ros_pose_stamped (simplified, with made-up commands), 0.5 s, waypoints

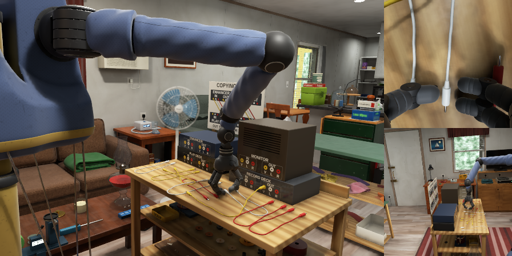R 683 -384 805, 6 -3 -100, -86 51 -6, 22, tips 0 -23 159, 15 22 160, -15 21 160. Base. Camera -414 -1041 1319, 77 61 -18, 62 -78 3
pose: {position: {x: 0.6827, y: -0.3840, z: 0.8050}, orientation: {x: -0.496, y: 0.868, z: -0.026, w: 0.017}}
gripper: {position: 0.0219}
thumb: {thumb_x: 0.0000, thumb_y: -0.0228, thumb_z: 0.1586}
index: {index_x: 0.0152, index_y: 0.0219, index_z: 0.1599}
middle: {middle_x: -0.0152, middle_y: 0.0214, middle_z: 0.1603}
base: {forward: 0.0000, left: 0.0000, turn_left: 0.000}

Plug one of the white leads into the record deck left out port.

pose: {position: {x: 0.6828, y: -0.3836, z: 0.8041}, orientation: {x: -0.490, y: 0.871, z: -0.026, w: 0.018}}
gripper: {position: 0.0082}
thumb: {thumb_x: 0.0000, thumb_y: -0.0162, thumb_z: 0.1586}
index: {index_x: 0.0152, index_y: 0.0136, index_z: 0.1600}
middle: {middle_x: -0.0152, middle_y: 0.0131, middle_z: 0.1603}
base: {forward: -0.0001, left: 0.0000, turn_left: -0.001}
